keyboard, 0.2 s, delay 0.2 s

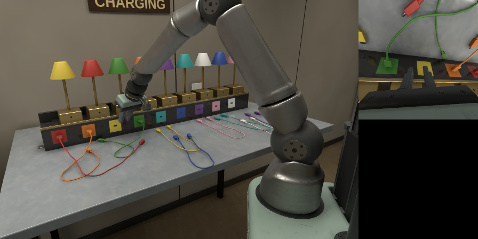R -230 296 909, -43 84 34, -66 -3 -75, 24. Base. Camera 377, -1 32 95, 100 3 0

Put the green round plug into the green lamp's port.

> a23 s13 i2 q7 j2
